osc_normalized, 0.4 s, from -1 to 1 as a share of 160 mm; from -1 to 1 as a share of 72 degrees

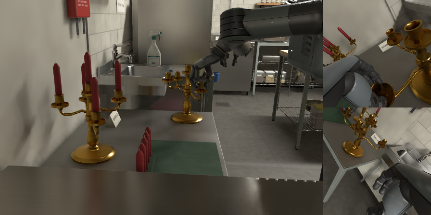R 266 -649 1025, 0 -1 -100, 91 42 -1, 38, tips 17 19 123, 26 74 125, 6 74 124, -13 40 66. L 444 -208 1003, 2 -2 -100, -98 -21 -1, 24, tips 17 -25 124, 25 -66 125, 6 -66 125, -13 -40 66. Base. Camera 510 1035 1280, 8 -95 -30, -100 -8 1

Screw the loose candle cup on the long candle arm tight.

[0.000, 0.000, 0.000, 0.000, 0.000, 0.000, 0.21, 0.000, 0.000, 0.000, 0.000, 0.000, 0.000, 0.000, 0.000, 0.000, 0.000, 0.000, 0.000, 0.003, -0.004, -0.004, 0.001, 0.000, -0.303, 0.88, 0.007, -0.101, -0.022, -0.007, 0.046, -0.014, 0.000, 0.040, -0.019, 0.001, 0.001, -0.022, 0.000, 0.000, 0.000]
